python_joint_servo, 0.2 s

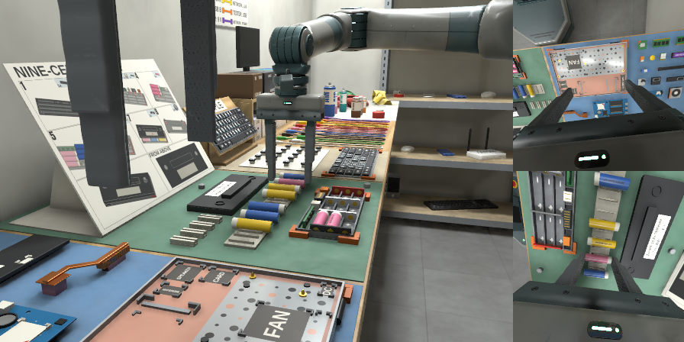R joints 94 27 -98 108 -89 83 -8, 558 -82 31, 0 0 -100, 100 -3 0, 65. L joints -26 123 24 100 118 -80 22, 530 496 214, 0 0 -100, 0 100 0, 128. Torso joints 600. Base. Camera 376 781 277, 27 -93 -26, -96 -28 -1
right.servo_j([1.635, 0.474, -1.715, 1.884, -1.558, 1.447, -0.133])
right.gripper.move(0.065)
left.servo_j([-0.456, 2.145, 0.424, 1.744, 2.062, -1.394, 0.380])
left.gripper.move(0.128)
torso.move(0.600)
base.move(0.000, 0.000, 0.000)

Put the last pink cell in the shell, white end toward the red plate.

right.servo_j([1.644, 0.473, -1.709, 1.884, -1.548, 1.454, -0.133])
right.gripper.move(0.057)
